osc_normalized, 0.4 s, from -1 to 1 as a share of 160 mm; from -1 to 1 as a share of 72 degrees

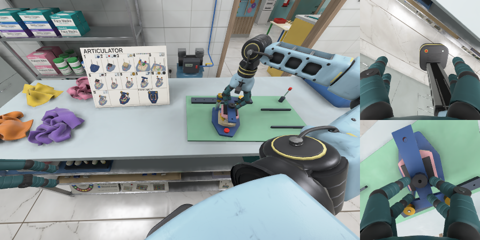R 343 -476 133, 0 0 -100, 89 45 0, 33, tips 19 -24 131, 19 24 131, -19 21 130, -19 -21 130. L 350 216 214, 0 0 -100, 0 -100 0, 112, tips 19 66 131, 19 -66 131, -19 -66 131, -19 66 131. Base. Head -33 50. Camera 117 -43 512, 54 -35 -76, -55 -84 0

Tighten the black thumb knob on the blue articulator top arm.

[0.052, 0.057, -0.005, 0.001, 0.003, 0.510, 0.43, 0.000, 0.000, 0.000, 0.000, 0.000, 0.000, 0.000, 0.008, 0.004, 0.000, -0.008, 0.004, 0.000, 0.000, 0.000, 0.000, 0.000, 0.000, -1.00, 0.000, 0.000, 0.000, 0.000, 0.000, 0.000, 0.000, 0.000, 0.000, 0.000, 0.000, 0.000, 0.000, 0.000, 0.000, 0.000, 0.000]
